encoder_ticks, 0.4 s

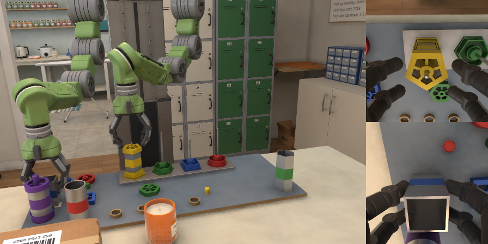R joints 16 13 30 59 135 127 32, 547 -334 925, 0 0 -100, 6 100 0, 37, tips 19 -26 147, 18 27 147, -18 27 146, -18 -27 146. L joints -38 7 46 57 124 143 69, 459 -95 998, 0 0 -100, 4 100 0, 56, tips 18 36 147, 18 -36 146, -18 -35 146, -18 34 146. Torso joints 830. Base. Camera 1380 -141 1335, -93 21 -30, 23 97 -3
2233,2195,2388,2714,3585,3492,2412,37,19,-26,147,18,27,147,-18,27,146,-18,-27,146,1619,2130,2570,2702,3456,3676,2838,56,18,36,147,18,-36,146,-18,-35,146,-18,34,146,830,0,0,2048

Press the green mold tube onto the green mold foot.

2221,2167,2442,2734,3535,3562,2383,22,19,-15,143,18,9,141,-18,11,141,-18,-11,142,1690,2129,2643,2656,3409,3735,2721,57,18,37,147,18,-37,146,-18,-36,146,-18,36,146,830,0,0,2048
